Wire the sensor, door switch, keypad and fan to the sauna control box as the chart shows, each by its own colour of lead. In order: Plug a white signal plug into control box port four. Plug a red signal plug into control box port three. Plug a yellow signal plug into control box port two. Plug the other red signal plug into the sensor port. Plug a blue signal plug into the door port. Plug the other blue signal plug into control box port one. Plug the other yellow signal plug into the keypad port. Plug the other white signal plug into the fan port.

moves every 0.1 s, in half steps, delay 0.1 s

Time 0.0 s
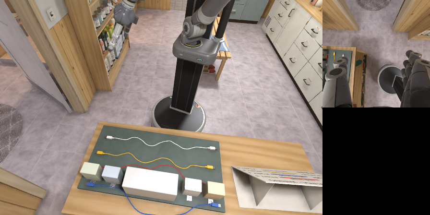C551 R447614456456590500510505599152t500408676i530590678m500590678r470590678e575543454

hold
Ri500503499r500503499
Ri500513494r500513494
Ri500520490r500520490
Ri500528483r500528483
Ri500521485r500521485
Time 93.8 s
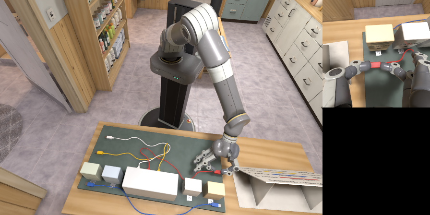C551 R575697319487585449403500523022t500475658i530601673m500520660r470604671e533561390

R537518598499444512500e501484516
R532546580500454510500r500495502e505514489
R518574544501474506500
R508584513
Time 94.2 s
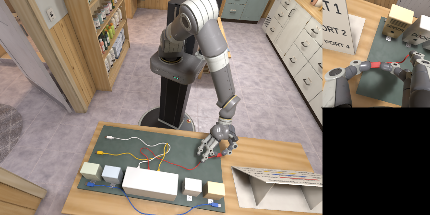C551 R583699339501584446402491485022t500475658i530597676m500520660r470596675e533557394

R502566501501498498500
R500536500
R497514501
hold
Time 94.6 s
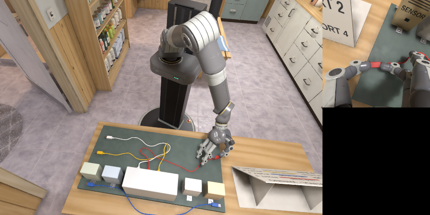C551 R584712340503584446402491481022t500475658i530597676m500520660r470595676e536567386

hold
hold
R500500500500500500500
R500500500
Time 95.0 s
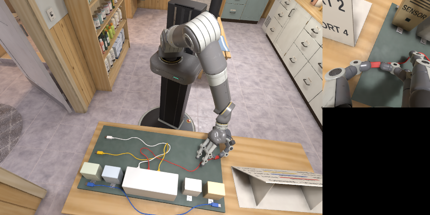C551 R584713340501584446403489480022t500475658i530597676m500520660r470596675e537568386

hold
hold
hold
hold
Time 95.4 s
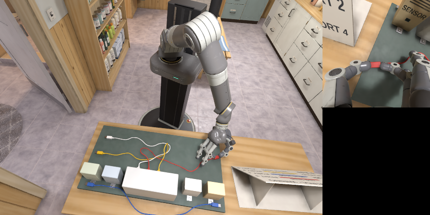C551 R584713340501584446403488480022t500475658i530597676m500520660r470595676e537568386

R500500500500500500500
hold
hold
hold
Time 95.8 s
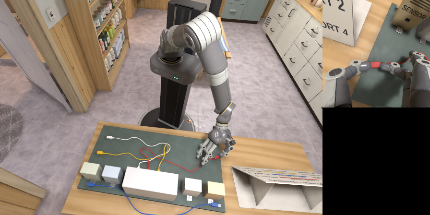C551 R584713341500584446403488480022t500475658i530597676m500520660r470595676e538568386

hold
R500502500499500497500t500505497m500493497
R497506501501502496500t500501500m500499500r500499500
R497506501502502494500t500499500m500501500r500499500
Rt500497500m500503500r500499500
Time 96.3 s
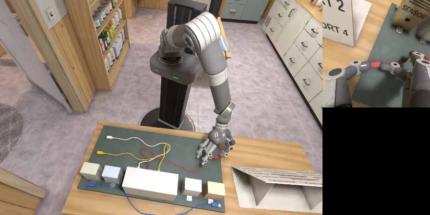C551 R584713340501584446403489481022t500475658i530597676m500520661r470596675e537568386

R496508502t500495500m500504500r500499501
R496506502501502496500t500497500m500504500
hold
Rr500498501
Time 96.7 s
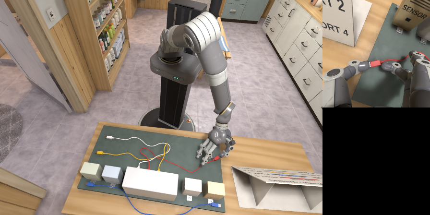C551 R584713340501584446403489480030t500471658i530597676m500524661r470597675e537568386

hold
Rr500498501
hold
R496508502
Rr500498501
R497510501r500497501
R496506499
R494498501r500497502
R496486502499496494500r500497502
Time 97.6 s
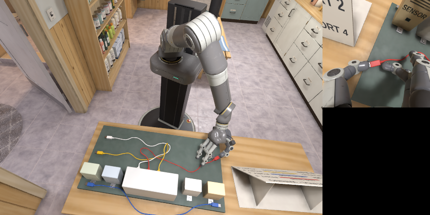C551 R584713340501584446403488481031t500471658i530597676m500525661r470596675e537568386

R496470502496482495500
R493464500498468499500i500505497m500501500r500505498
R490474500506456502500t500501500i500515491r500517491
R491486499511448502500i500516490r500521488
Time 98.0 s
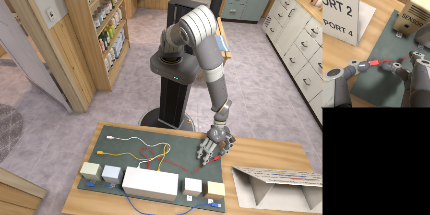C551 R583708341509584446406489468031t500471658i530598675m500525661r470594677e532563388

R491494499512446501500i500516489r500520487
R491498499511444498500i500514490r500515489
R491500499510442492500i500511492r500510492
R489502498508440488500i500506495r500506495
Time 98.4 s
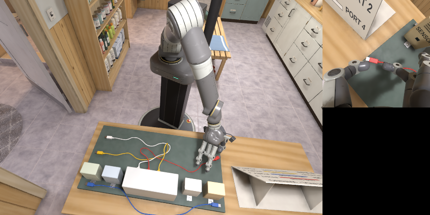C551 R582706341527587460426492433031t500472658i530618663m500526661r470618662e521559391

R488502499503440485500
R488502499496438481500
R491502499490434476500i500501499r500501499
R489502498483434476500
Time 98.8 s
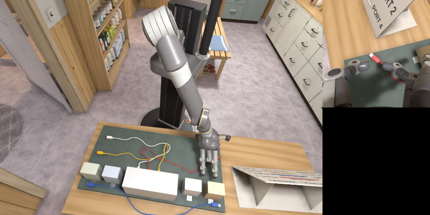C551 R581706342549584479463498407031t500472658i530624658m500526661r470624657e499567388

R489502498476438474500
R494502498471446475500
R494502498468458480500
R496502499471472485500
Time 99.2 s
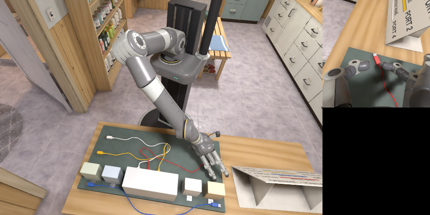C551 R579706342569572493508483402031t500472658i530624657m500526661r470625657e474588388

R500500500486488493500
hold
hold
hold
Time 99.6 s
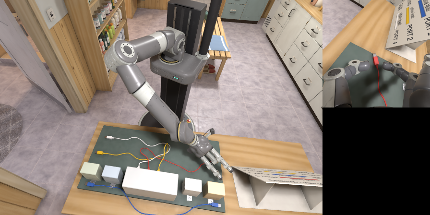C551 R579706342574567493519470407031t500472658i530624657m500526661r470625657e466596389

R502504497504498505500t500501500m500498499
R507510493508492510500t500503498i500497502m500494497r500497503e550472476
R516516487515486517500t500501499i500501500m500498499r500499500
R520520485519484525500t500504499i500497503m500494498r500496503
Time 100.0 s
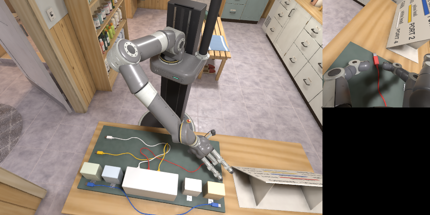C551 R580707341572570497522473406028t500473658i530623658m500524660r470625657e471593387

R517524485516486523500t500502501i500502498m500501501r500501499
R512528489510490517500t500501500i500500501m500498500r500503497
R503530495506494509500t500500501i500502498m500502502r500503497
R501524498r500505496
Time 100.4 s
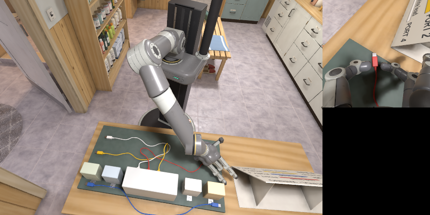C551 R583713339560579512535488407023t500475658i530623658m500521659r470620661e491589379

R500514500r500505496
Rm500501500r500499500
Rr500499500
Rr500503497
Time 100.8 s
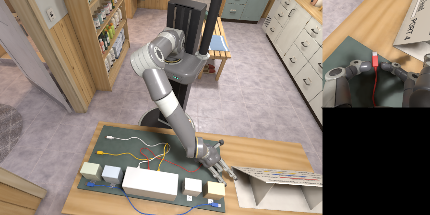C551 R583716338559580514536490407023t500476657i530624657m500522660r470622659e493591378

Rt500504501m500495500r500504496
Rr500503498
Rt500504501m500495500
Rt500504500m500495500
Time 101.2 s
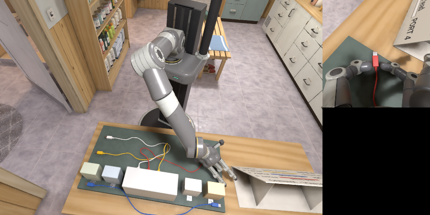C551 R583716339559580514536490407019t500477658i530624657m500519660r470625656e493591378

Rm500495500
Rt500504500m500495500
Rt500499500m500499499
Rt500502499i500498502m500495497r500498501
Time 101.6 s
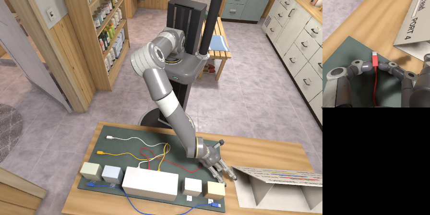C551 R583716339558580514536491407013t500478658i530624657m500515661r470625657e493591378

Rt500505497i500493506m500491494r500495505
Rt500508497m500488494r500493506
Rt500508497i500492506m500490495r500492506
Rt500508497i500492506m500490495r500492506
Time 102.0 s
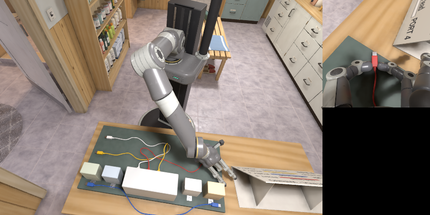C551 R583716338559580514536490407011t500479657i530618662m500512659r470622659e493591378

Rt500508497i500492506r500492506
Ri500492505r500492506
Ri500492505
R500502500t500510496i500492505m500487494r500492506
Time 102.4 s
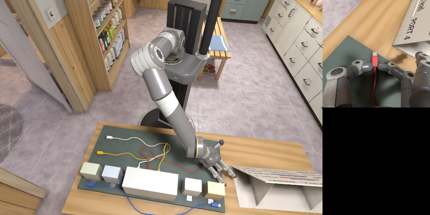C551 R583716338559580513536489407010t500479657i530608669m500513659r470620661e493591378

R500490500t500512494i500492505m500484491
R499472502503502499500i500493504m500483491r500492506
R498440503503508499500t500512494m500482490r500492505
R496420502502518501500t500509496i500497501m500487494r500492505
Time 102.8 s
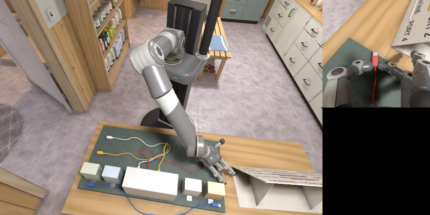C551 R583712338559580513534490407010t500480657i530600674m500513659r470612667e492589379

R494436501500536500500t500506498i500497501m500492497r500492505
R492464502501552498500t500507497i500497501m500490496r500492505
R490484500501560498500i500497501m500490495r500492505
R489492498500560500500t500508496m500488494r500492504
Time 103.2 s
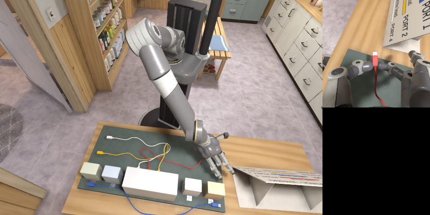C551 R581700338560580495504490401010t500480658i530596676m500513660r470603672e489574386

R491498496500560500500t500509495m500486492
R490500493500562500500t500510494m500484491
R490500490500564500500t500511494m500483490r500497501
R491498489500564500500t500512493m500481489r500498501
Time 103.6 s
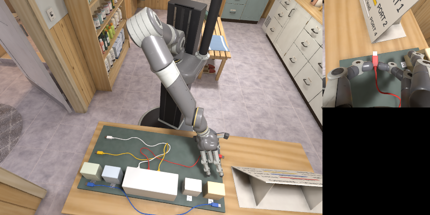C551 R579699336551580468458491409010t500480658i530594676m500513660r470596676e490568390

R492500487500566500500
R490500486499566502500
R491502484499568502500
R494502481499568502500
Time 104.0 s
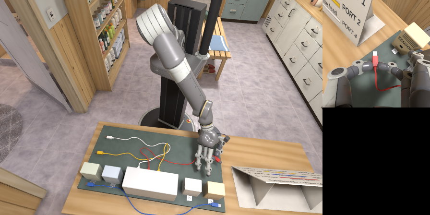C551 R576699333530580448420492441009t500480658i530594676m500513660r470594676e498565389

R493502478499566502500e578504485
R493504475499566502500e579508487
R493506471499566502500e582514486
R495510465501564503500e577524483
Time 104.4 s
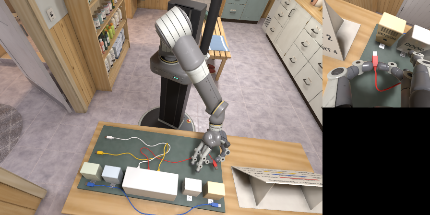C551 R573700328505580440402492481009t500480658i530594676m500513660r470594677e514565386

R494524455501554503500
R492536448499540502500
R494534455500520500500
R497524469500506500500
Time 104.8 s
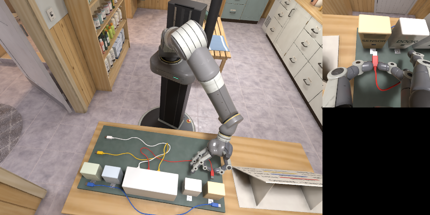C551 R571706318479580443403491523009t500480658i530594676m500513660r470594677e527573382

R497512486
Rt500511494m500484491
Rt500507496i500499500m500490495r500499500
Rt500506497m500492497
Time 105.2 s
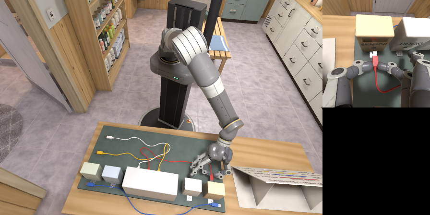C551 R570708315479580444403491524009t500480658i530594676m500513660r470594677e528576380

R501500498m500492496
R501498491500498500500i500501500r500501500
R501496484500496500500
R501498484
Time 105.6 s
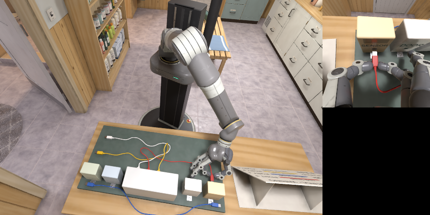C551 R571708314479580443403491523010t500480658i530594676m500514661r470594676e528577380

R500500490
R498498492
R498496492
R497498491t500507496m500489494
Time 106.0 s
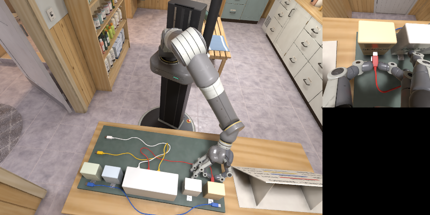C551 R571708311480580443403491522010t500480658i530594676m500514660r470594677e527577379

R495498489498502499500t500508496m500487494
Rt500509495m500486493
R497500491500502500500t500510494m500484491
Rt500512493m500482490
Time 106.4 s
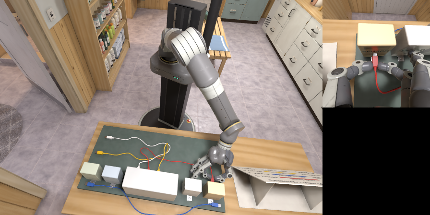C551 R570707311480580443403492523010t500480658i530594676m500513660r470594677e527577379

hold
R496500495
hold
Rt500509495m500486493
R498500496t500503499m500495498
R501500498t500499500m500501500
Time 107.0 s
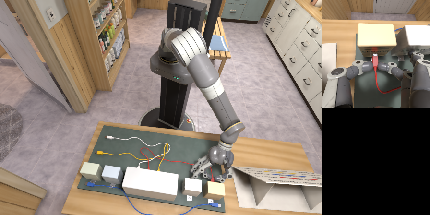C551 R570707310479580444403492524009t500480657i530595676m500513660r470594677e527577379

Rt500498500m500502500
Rt500497500
R498500499500500500500
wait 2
R500500500t500502500
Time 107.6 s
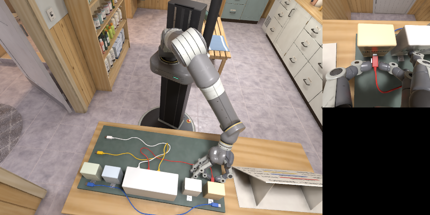C551 R570707310479580443403491524015t500477658i530595676m500515660r470594677e527578379

R501500503
R502500508500498500500
R500502514502496501500
R499502516501494503500
R500502514
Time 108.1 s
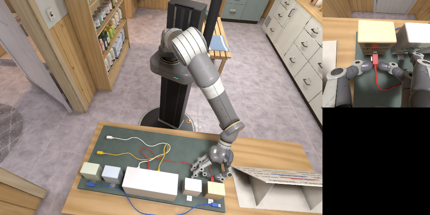C551 R571708312480580443403491522013t500479658i530595676m500516660r470594677e527577379

R500502510502498501500
R501500506i500515492m500502500r500515492
R499500502500498500500i500517491r500517491
R499500502i500517490m500502500r500517490
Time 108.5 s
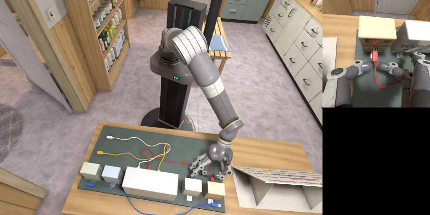C551 R571708314480580443403490520014t500479658i530602673m500516660r470602673e528576380

Ri500516489r500515489
Rt500505500i500514489m500496500r500514489
Ri500510492m500495500
Rt500505500m500495500
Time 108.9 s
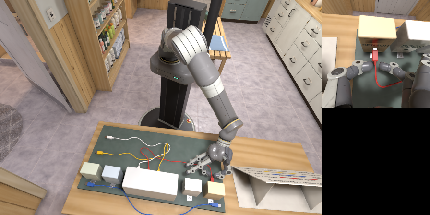C551 R571708314480580443402490520011t500481658i530622660m500516660r470621660e527576380

Rt500504500m500495500r500502498
Rt500499500m500495500
Rt500498500m500498500
Rt500502499i500499500m500496498r500499501
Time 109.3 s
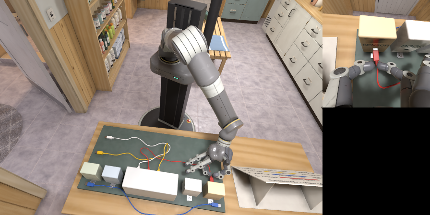C551 R571708314480580443402490520004t500483658i530624657m500511661r470624657e528576380

Rt500505498i500496503m500494496r500494505
Rt500507497i500493506m500492495r500493506
Ri500492506r500492506
Ri500492506m500491495r500492506
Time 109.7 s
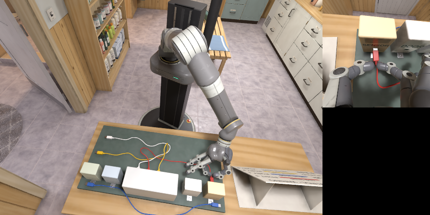C551 R571708314480580443402490520004t500483658i530620661m500511660r470619662e527576380

R499500497i500492506r500492506
R499498494i500492505r500492505e492506497
R498498489i500492505r500492505
R496500485i500492505r500492505
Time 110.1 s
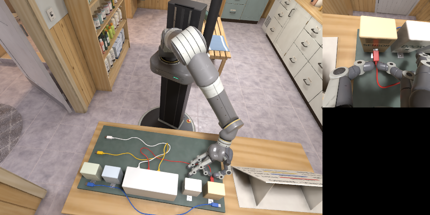C551 R571708314480580443402490519004t500483658i530609669m500511660r470609669e527577380

R495498482i500492505r500492505
R494498477i500492505r500492504
R494500477
R493500478r500495502
